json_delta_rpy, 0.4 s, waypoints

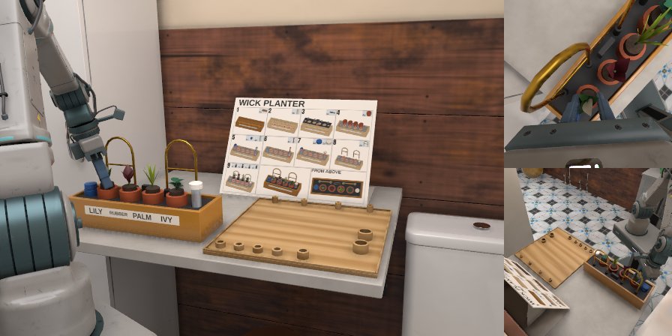R 402 376 108, 24 -10 -97, -38 -92 0, 32. Camera -190 -641 427, 72 65 -25, 67 -75 -2

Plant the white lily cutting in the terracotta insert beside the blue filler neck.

{"arm": {"position": {"x": -0.6, "y": -0.6, "z": -1.4}, "grip": 0.20}}
